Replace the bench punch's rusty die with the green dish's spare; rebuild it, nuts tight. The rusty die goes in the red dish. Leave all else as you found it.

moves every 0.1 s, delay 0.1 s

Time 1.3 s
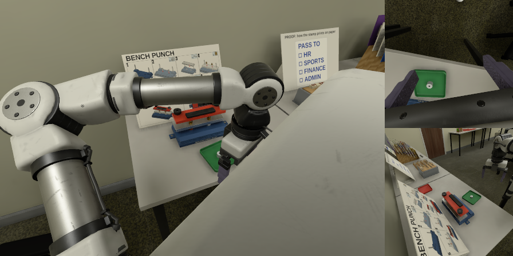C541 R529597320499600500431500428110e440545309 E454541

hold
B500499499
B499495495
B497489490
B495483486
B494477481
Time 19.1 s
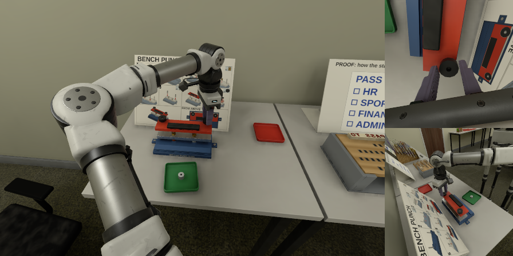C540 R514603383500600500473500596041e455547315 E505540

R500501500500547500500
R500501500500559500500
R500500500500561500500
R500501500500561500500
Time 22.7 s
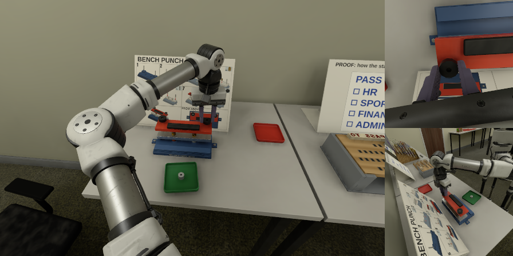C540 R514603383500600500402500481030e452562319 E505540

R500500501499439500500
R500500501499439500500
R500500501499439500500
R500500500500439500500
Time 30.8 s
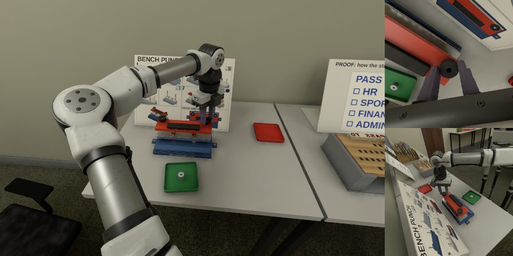C540 R513603383500600500566500575031e454549316 E505540

R499500500500438500500e499502501
R499500500500443500514
R499500500500464500508
R499500500500491500500
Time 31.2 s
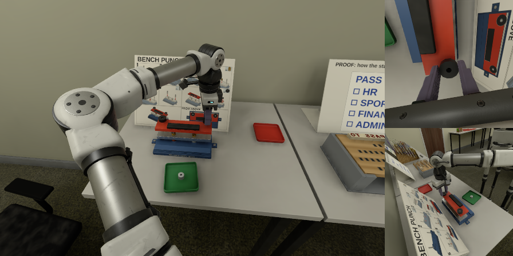C540 R514603383500600500485500599031e454549316 E505540

R500500500500523500500
R500500500500547500500
R501500500500558500500
R500501500500561500500
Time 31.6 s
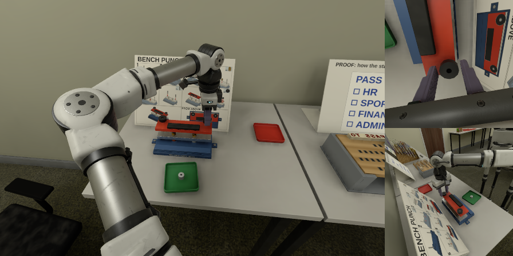C540 R513603383500600500508500600039e454550316 E505540

R500500500500561500500
R500500500501561500500
R500500500501561500500
R499501500501561501500e499514504
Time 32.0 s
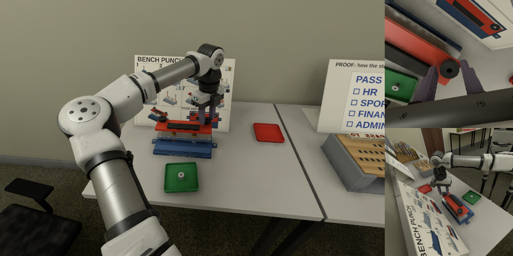C540 R513603383500600500582500557039e453555318 E505540

R500500500500561500500
R500501500500561500500
R500500500501561500500
R500501500501561500500
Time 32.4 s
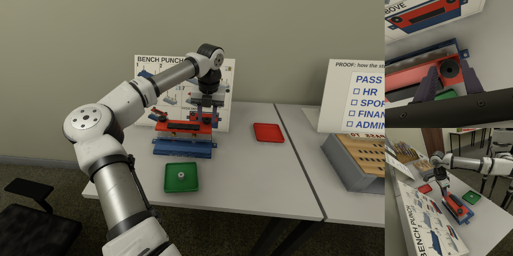C540 R513603383500600500596500471039e453560319 E505540

R500500500500561501500
R500500500500561501500e501499500
R500500500500561500500e501493499
R500500500500561500500
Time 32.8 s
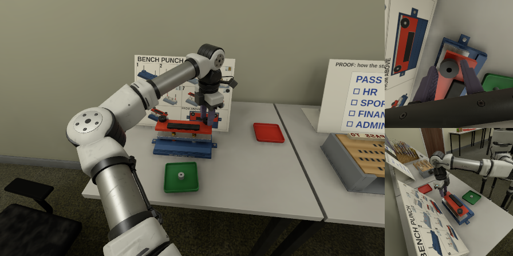C540 R513603383500600500538500407039e453562319 E505540

R500500500500561500500
R500500500500561500500
R500500500501561500500e500495499
R500500500501561500500
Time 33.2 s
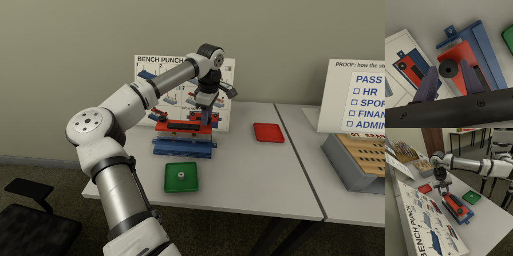C540 R513603383500600500451500413039e453562319 E505540

R500500500500561500500
R500500500500561500500
R500501500500561500500
R500500500501557500483
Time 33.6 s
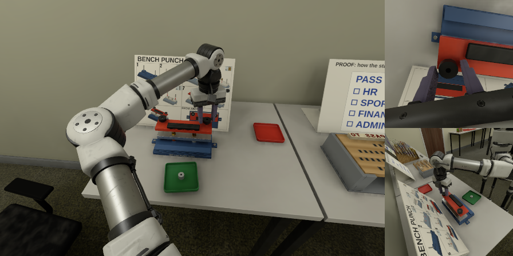C540 R513603383501600500401501483039e452563319 E505540

R500500500501536500500
R500500500500514501500
hold
hold
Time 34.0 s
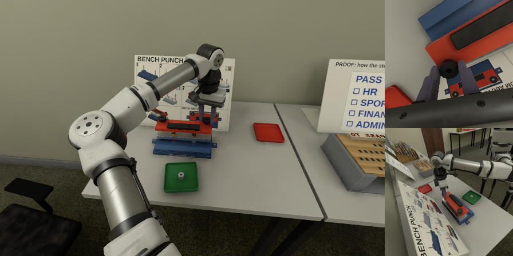C540 R514603383500600500407500537031e453565320 E505540

hold
hold
R499500500500475500500
R499500500500450500500
R499500500500439500500
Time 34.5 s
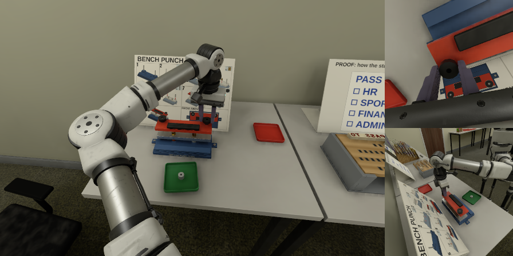C540 R514603383501600500401501515031e453564320 E505540

R499500500499439500500
R499500500499439500500
R499500500500438500500
R499500501500438500500
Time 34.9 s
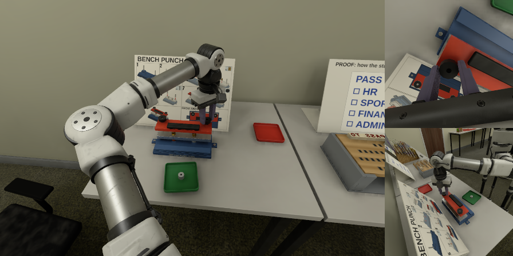C540 R514603383500600500426500433031e452561319 E505540

R499500500499438500500
R499500500499438500500
R499500500499438500500
R499500500499438500500
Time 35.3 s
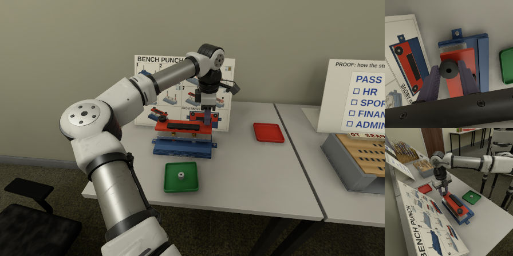C540 R514603383500600500506500400031e453557318 E505540

R499500500499438500500
R499500500499439500500
R499500500499439500500
R499500500499438499500
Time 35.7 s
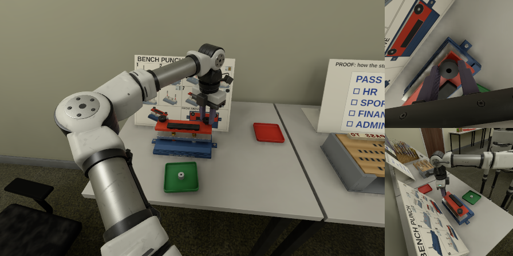C540 R513603383500600501581501442031e453552317 E505540

R499500500499438499500e501494498
R499500500499438499500e500500500
R499499500499438499500
R499499500500438500500e499503501
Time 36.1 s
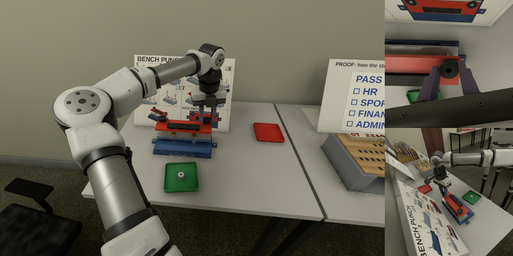C540 R513603383500600500596500527031e454549316 E505540

R499498500500438500500
R500497500500439499500e500500500
R500497500500443500500e500502501
R500499500500464500500
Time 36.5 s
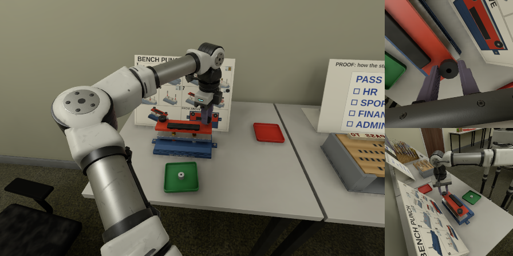C540 R513602383500600500539500592031e454549316 E505540

R500500500500486500500
hold
hold
R500491500499502500500
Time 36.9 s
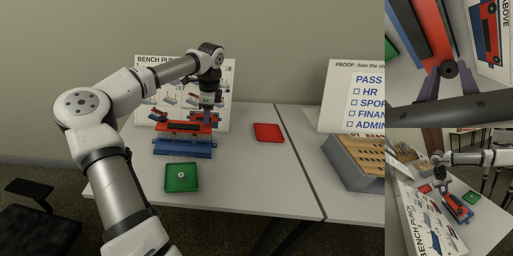C540 R513602383500600500518500598031e454549316 E505540

R503481499500505500500
R514478496500516500500
R527482492500530500500
R538495489500543500500
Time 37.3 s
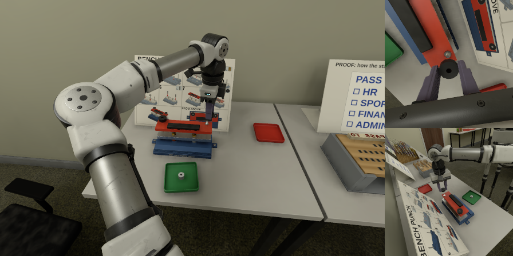C540 R517595382500600500534500594031e456547316 E505540

R543508488500552500500
R541521488500556500500
R535529490501557500500
R528537492501557500500
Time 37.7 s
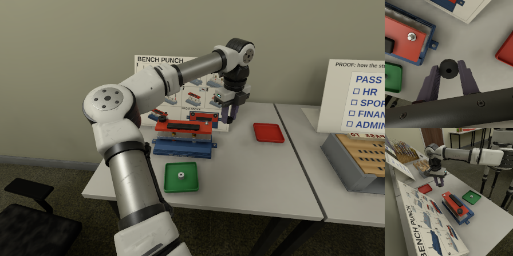C540 R534600377500600500589501545031e463551322 E505540

R521542494500556500500
R514545496500552499500
R508544498500544499500
R504534499501529500500
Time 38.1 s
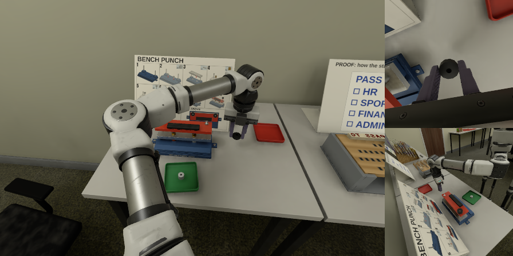C540 R542618375500600500595500468031e466562327 E505540

R501523500500514500500e499516502
R500513500500505500500
R499507500500501500515
R500503500
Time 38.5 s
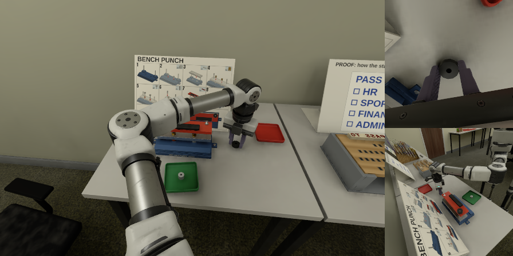C540 R543627375500600500586500450031e466570328 E505540

hold
hold
hold
hold
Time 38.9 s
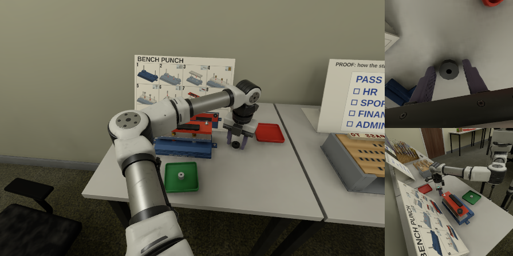C540 R543628375500600500587500450046e466570329 E505540

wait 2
R500489500
R498477500500503500500
R491464502500517500500
R481457503500532500500
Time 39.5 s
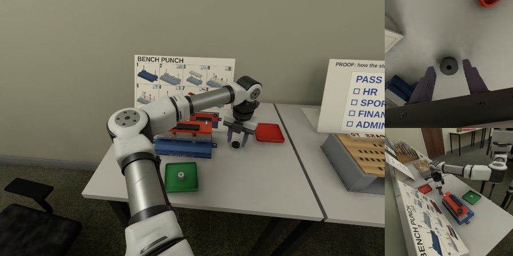C540 R543623375500600500586500449046e466568328 E505540

R469457505500543500500
R459463507500548500500
R453471509500552500500
R451477509500554500500
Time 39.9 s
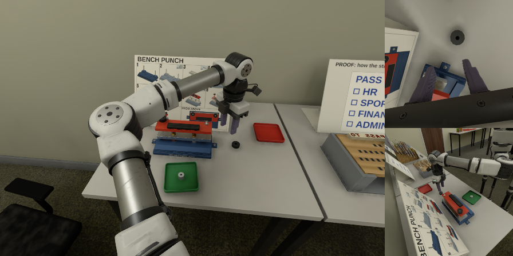C540 R530606377500600500545500411046e460562324 E505540

R451482509500554500500
R451485509501553501500e479493483
R450488509501554501500e480493483
R448490509500554501500e482498485
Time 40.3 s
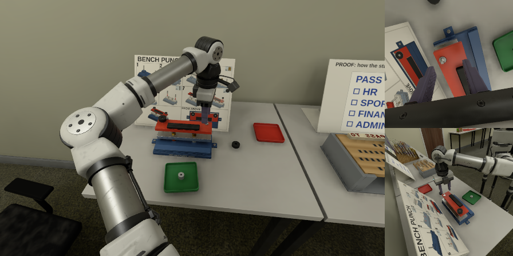C540 R510597381501600500469500405046e450560317 E505540

R446494509500554500500
R444498510500553500500
R446503510501549501500e485493483
R451509509501542501500e488484483
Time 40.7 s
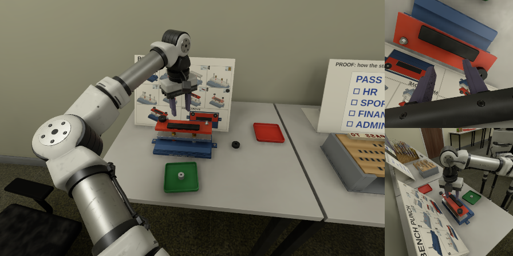C540 R487594384501600500411501455046e442561311 E505540

R465514506500530501500e491493488
R481519503500518500500e493506495
R493519502500508500500
R498513500500502501471
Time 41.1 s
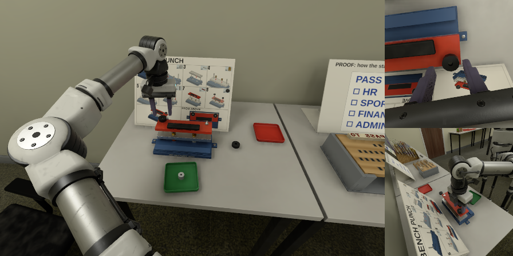C540 R472600387501600500400501499046e438559306 E505540

R501506500
R501502500501500500500
hold
R499500500500500500500
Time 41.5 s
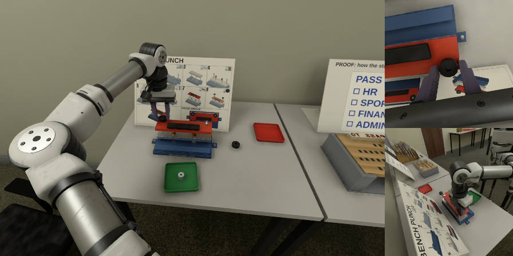C540 R471603387500600500400500502031e437561305 E505540

hold
hold
hold
R499500500500475500500
R499500500500450500500
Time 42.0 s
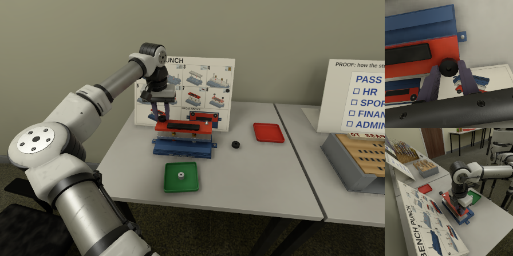C540 R471603387500600500400500498031e437561305 E505540

R499500500500439500500
R499500500499439500500
R499500500499438499500
R499500500500438500500
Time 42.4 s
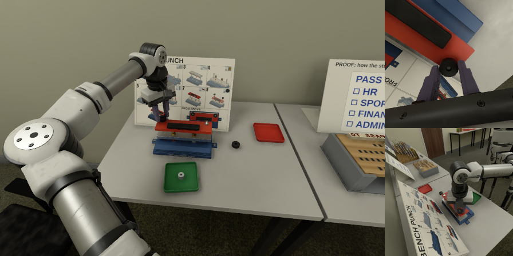C540 R471603387500600500436500423031e437558305 E505540

R499500500500438500500
R499500500500438500500
R499500500500438500500
R500500501500438500500
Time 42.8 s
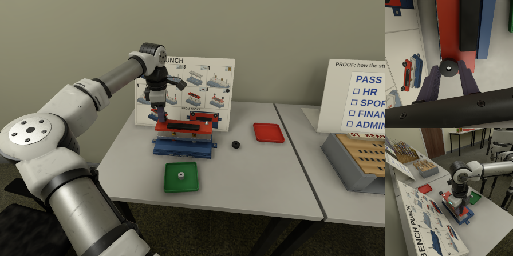C540 R471603387500600500520500402031e438555304 E505540

R500500501500438500500
R500500501500438499500
R499500501500438499500
R499500501499438499500e502495499
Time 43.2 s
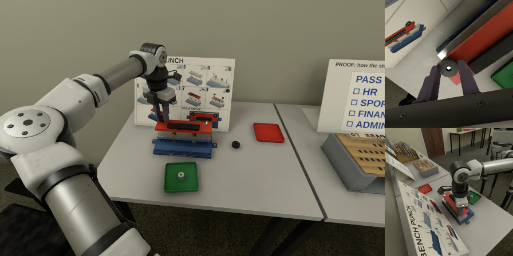C540 R471603387500600501589501455031e439551303 E505540

R499500501499438499500e501499501
R499500501500438499500
R499500501500438499500e499501499
R499500501500438499500e499503500
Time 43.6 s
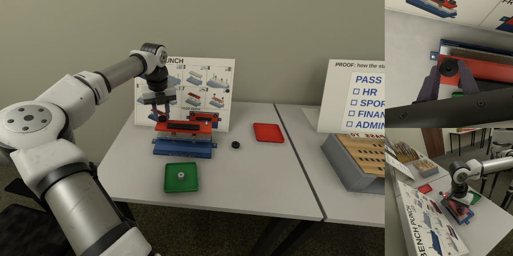C540 R471603387499600500591501541031e440548303 E505540

R499500501500438499500
R499500501501438500500e499501500
R499500501500438500500
R499500501500438500500e501497499
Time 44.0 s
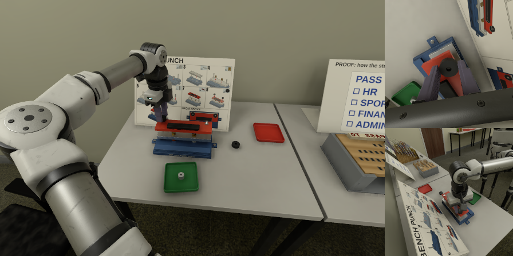C540 R471603387500600499525501597031e440549303 E505540

R499500501500438500500e499500498
R499500500500442500515e499502501
R499500500500463500508
R499500500500490500500
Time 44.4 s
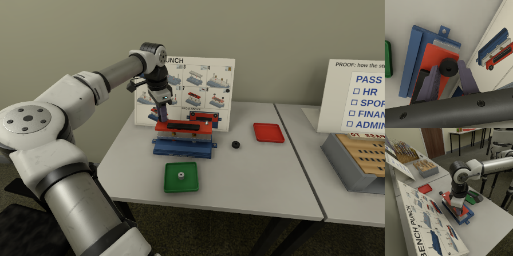C540 R471603387500600500445500583031e440549303 E505540

R499500500500522501500
R499500500500547501500
R500500500500559500500
R500500500500561500500
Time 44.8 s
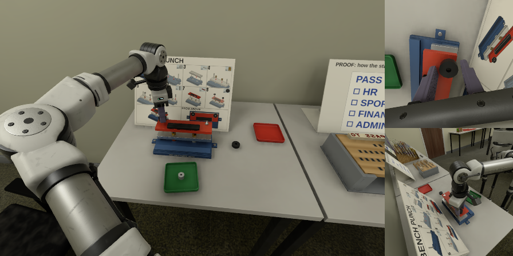C540 R471603387500600500482500598039e439550303 E505540

R500501500500561500500
R500501500500561500500
R500501500501561500500
R500500500501561500500
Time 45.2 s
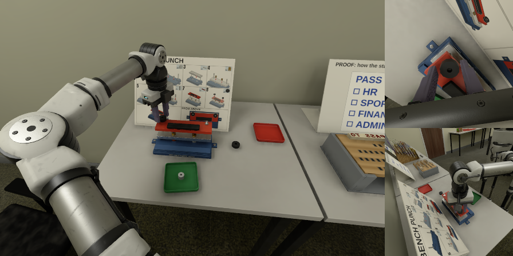C540 R471603387500600500565500576039e438554304 E505540

R500500500500561501500
R501500501500561501500
R501500500500561500500
R500501500500561500500
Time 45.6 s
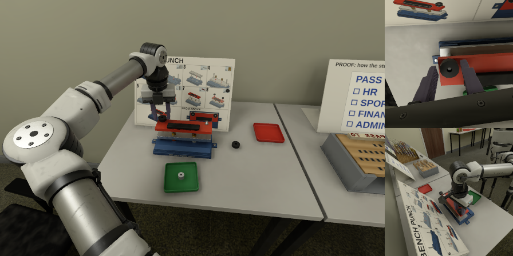C540 R471603387500600500600500497039e438558305 E505540

R499500500501561500500
R500500500500561500500
R500500500500561500500
R501500500500561500500
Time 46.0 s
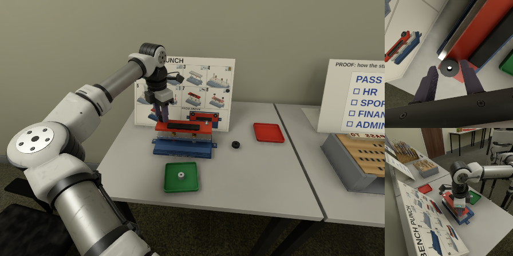C540 R471603387500600500560500420039e437561305 E505540

R500500500500561500500
R500500500500561500500
R500500500501561500500e500498500
R500500500501561500500
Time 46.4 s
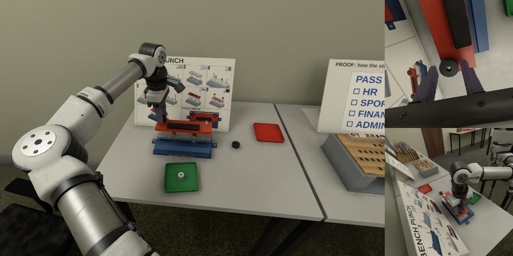C540 R471603387500600500475500403039e437563306 E505540

R500500500501561501500
R500501500500561501500
R500500500500561501500
R500500500500557500483
